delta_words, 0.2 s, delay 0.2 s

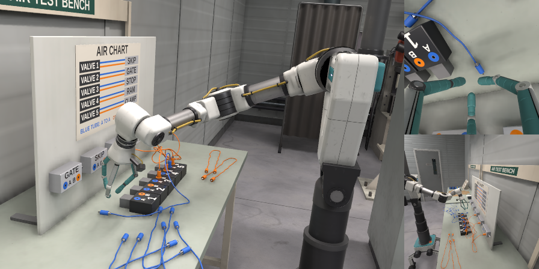R -253 519 1148, -26 91 32, -90 -11 -42, 26, tips 0 -19 200, 17 10 199, -17 9 199. Base. Camera 607, 2 26 97, 100 -7 0

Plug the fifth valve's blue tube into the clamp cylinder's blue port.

R down 50 tipaway 1 open 1t500500500i500500500m500500500 B500500500
